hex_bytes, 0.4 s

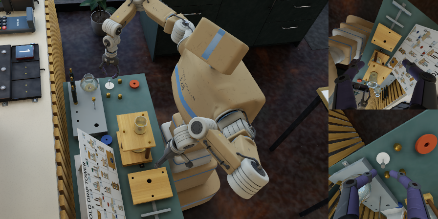R -128 1376 1108, -4 98 -17, 96 0 -27, 28, tips 0 -23 146, 0 22 146. L 156 1119 512, -12 98 13, -72 0 -69, 90, tips 0 54 146, 0 -53 147. Base. Camera 1436, 11 83 55, 99 -13 0

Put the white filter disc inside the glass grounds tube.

7E3806800800800800C6280080080080080080080080080080080080047F800800800800800800800800800
